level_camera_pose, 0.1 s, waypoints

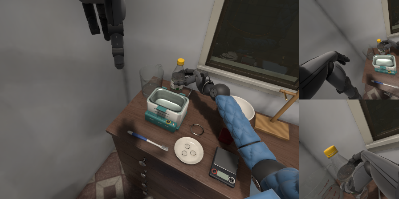R 144 465 592, -83 42 38, 42 0 91, 56, tips 17 11 124, 27 83 125, 6 85 124, -16 81 121. L -68 143 286, 0 100 0, 26 0 -96, 96, tips 17 13 122, 29 -106 123, 6 -107 125, -13 -41 67. Camera 1360, 0 72 69, 100 0 0
R536616398417542538542500591056t500500500i500500500m500500500r500500500 L483536322500600500526500404096t500500500i500500500m500500500r500500500

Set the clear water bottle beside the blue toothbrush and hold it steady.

R536616398417542538542500591041t505548485i498470494m500482497r501492499
